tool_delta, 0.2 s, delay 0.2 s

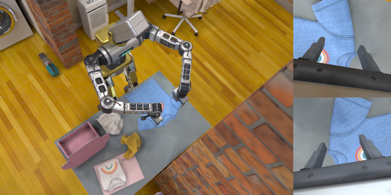R 165 1461 511, 0 100 1, -63 -1 78, 76. L 342 1461 655, 0 100 0, 63 0 -77, 76. Base. Camera 1546, 8 90 42, 100 -8 0

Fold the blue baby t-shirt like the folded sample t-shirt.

R501487542501501500466 L500511542500500500466 B500500500
